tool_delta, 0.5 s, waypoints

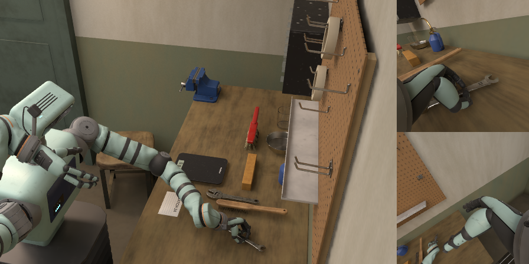R -262 650 794, 67 50 54, 50 24 -84, 81, tips 13 -10 103, 18 89 104, 3 90 105. L 168 1200 1051, 48 81 -34, -62 3 -79, 4, tips 15 -26 91, 15 -47 92, 5 -37 56. Camera 1209, 0 57 82, 100 0 0

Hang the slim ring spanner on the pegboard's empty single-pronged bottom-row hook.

R500499500500500500500 L513511466487501518496t500494498i501504497m500500500
